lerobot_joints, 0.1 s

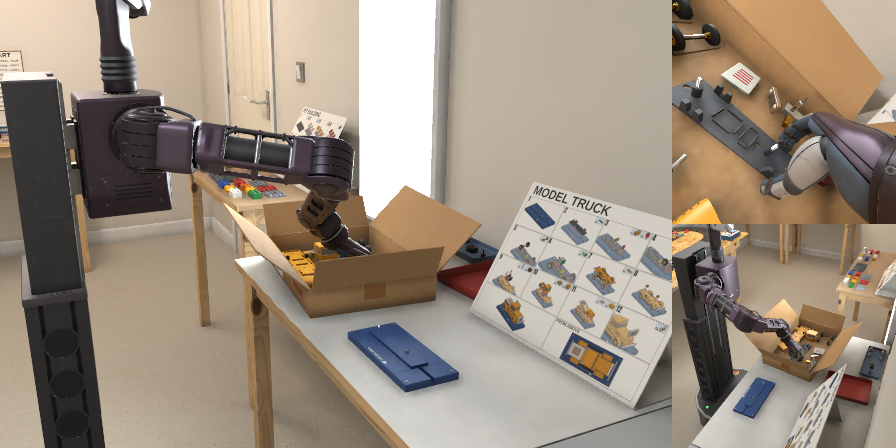R joints 83 24 -121 100 35 -65 111, 516 -58 20, 0 0 -100, 99 -15 0, 52, tips 13 6 105, 20 71 106, 5 71 106, -8 34 55, -18 33 50. Torso joints 681. Base. Camera -109 -1347 575, 39 88 -28, 91 -41 -1
{"j1.pos": 83.2, "j2.pos": 24.3, "j3.pos": -121.3, "j4.pos": 100.1, "j5.pos": 34.6, "j6.pos": -65.0, "j7.pos": 110.6, "grip.pos": 65, "thumb_x.pos": 12.9, "thumb_y.pos": 5.7, "thumb_z.pos": 105.0, "index_x.pos": 19.8, "index_y.pos": 71.0, "index_z.pos": 105.5, "middle_x.pos": 5.0, "middle_y.pos": 70.5, "middle_z.pos": 105.7, "ring_x.pos": -8.1, "ring_y.pos": 34.1, "ring_z.pos": 55.4, "little_x.pos": -18.2, "little_y.pos": 33.2, "little_z.pos": 50.0, "t1.pos": 680.9, "forward.pos": 0.0, "left.pos": 0.0, "turn_left.pos": 0.0}

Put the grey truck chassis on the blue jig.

{"j1.pos": 83.2, "j2.pos": 24.3, "j3.pos": -121.3, "j4.pos": 100.1, "j5.pos": 34.6, "j6.pos": -65.0, "j7.pos": 110.6, "grip.pos": 57, "thumb_x.pos": 12.9, "thumb_y.pos": 8.7, "thumb_z.pos": 105.0, "index_x.pos": 19.8, "index_y.pos": 67.9, "index_z.pos": 105.5, "middle_x.pos": 5.0, "middle_y.pos": 66.2, "middle_z.pos": 105.6, "ring_x.pos": -8.1, "ring_y.pos": 34.0, "ring_z.pos": 55.5, "little_x.pos": -18.1, "little_y.pos": 33.2, "little_z.pos": 50.1, "t1.pos": 680.9, "forward.pos": 0.0, "left.pos": 0.0, "turn_left.pos": 0.0}
